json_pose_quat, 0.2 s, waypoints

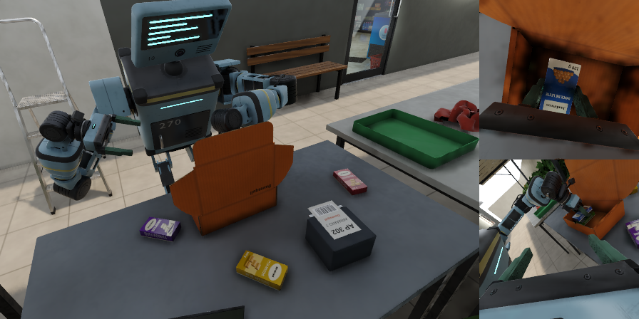R 379 -217 208, 33 90 -28, 83 -42 -37, 110. L 595 39 59, 31 0 -95, -2 -100 -1, 54. Base. Camera 1186 -231 572, -76 35 -54, 45 89 -6
{"right": {"position": [0.379, -0.217, 0.208], "rotation": [0.433, -0.734, -0.321, -0.413], "gripper": 0.110}, "left": {"position": [0.595, 0.039, 0.059], "rotation": [0.002, -0.988, 0.009, -0.157], "gripper": 0.054}, "base": [0.000, 0.000, 0.000]}

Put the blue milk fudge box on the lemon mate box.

{"left": {"position": [0.595, 0.039, 0.043], "rotation": [0.001, -0.987, 0.005, -0.160], "gripper": 0.051}}
